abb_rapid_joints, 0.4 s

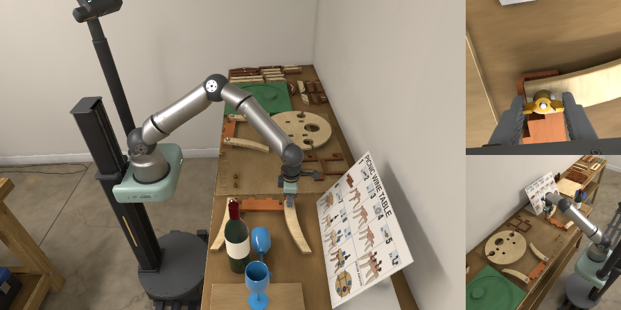R joints -10 54 -44 84 43 60 142, 617 -161 56, 1 4 -100, -10 -99 -4, 41. Torso joints 540. Base. Camera 501 -976 929, -8 78 -62, 100 4 -8
MoveAbsJ [-10.4,54.0,-43.8,83.8,43.1,60.0,141.7], vmax, fine, tool0;
g_MoveTo 40.6;
Set_torso [539.6];
Set_base [0.0,0.0,0.0];

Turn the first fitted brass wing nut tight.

MoveAbsJ [-10.3,54.0,-43.7,83.7,43.0,60.1,141.5], vmax, fine, tool0;
g_MoveTo 52.5;
Set_base [0.0,0.1,0.0];
